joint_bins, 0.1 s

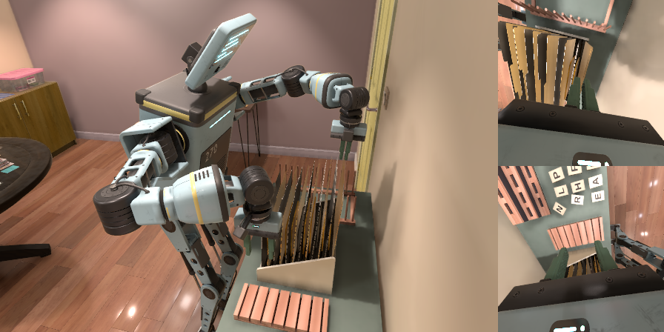R joints 115 73 -97 107 -85 93 -62, 419 -416 1075, 0 1 -100, -99 -10 -1, 50. L joints 122 4 -108 52 118 -92 -40, 567 53 1141, -6 0 -100, 99 9 -6, 6. Torso joints 495. Base. Camera 647 -995 1686, -34 80 -49, 93 36 -5

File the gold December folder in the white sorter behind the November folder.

128 128 128 128 128 128 128 116 136 137 130 147 129 128 137 106 128 128 128 128
